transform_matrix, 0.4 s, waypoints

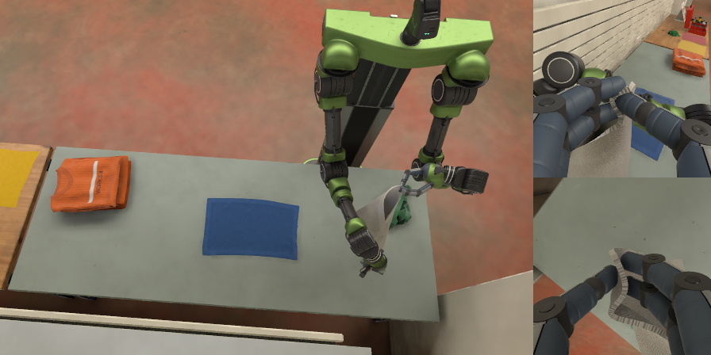R 674 18 1092, 3 16 -99, -57 -81 -14, 0, tips 0 -10 146, 12 7 148, -12 5 148. L 450 46 1404, 40 -89 -23, -91 -41 3, 0, tips 0 3 140, 12 -6 144, -12 -6 144. Base. Camera 986 -404 2599, -40 -2 -91, -9 100 2
right matrix: 0.823 -0.568 0.027 0.674 -0.564 -0.811 0.156 0.018 -0.067 -0.144 -0.987 1.092; gripper: 0.000; thumb: 0.000 -0.010 0.146; index: 0.012 0.007 0.148; middle: -0.012 0.005 0.148
left matrix: 0.119 -0.910 0.397 0.450 -0.195 -0.413 -0.890 0.046 0.974 0.028 -0.227 1.404; gripper: 0.000; thumb: 0.000 0.003 0.140; index: 0.012 -0.006 0.144; middle: -0.012 -0.006 0.144
base: 0.000 0.000 0.000

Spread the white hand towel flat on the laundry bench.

right matrix: 0.816 -0.552 0.168 0.703 -0.570 -0.817 0.084 0.007 0.091 -0.165 -0.982 1.133; thumb: 0.000 0.021 0.129; index: 0.012 -0.016 0.135; middle: -0.012 -0.018 0.136
left matrix: 0.332 -0.785 0.523 0.473 -0.202 -0.601 -0.774 0.069 0.922 0.151 -0.358 1.367; thumb: 0.000 -0.010 0.132; index: 0.012 0.008 0.137; middle: -0.012 0.007 0.138
